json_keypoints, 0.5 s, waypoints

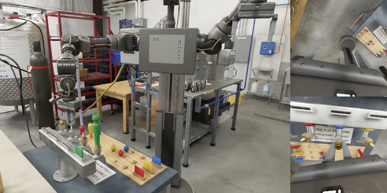R 541 -401 247, 0 0 -100, -13 -99 0, 22. L 493 397 671, 0 0 -100, 0 -100 0, 110. Base. Camera 1350 267 655, -92 -30 -26, -31 95 1
{"right": {"points": [541.1, -400.3, 367.2, 544.0, -379.9, 247.1, 538.6, -421.4, 247.2]}, "left": {"points": [492.9, 396.9, 791.1, 493.0, 331.8, 671.1, 493.0, 461.8, 671.0]}, "base": [0.0, 0.0, 0.000]}

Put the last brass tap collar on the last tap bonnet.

{"right": {"points": [541.4, -399.3, 355.2, 542.8, -389.8, 235.2, 540.2, -409.6, 235.3]}, "left": {"points": [493.1, 396.9, 791.0, 493.2, 331.8, 671.0, 493.1, 461.8, 671.0]}, "base": [0.1, 0.0, 0.000]}
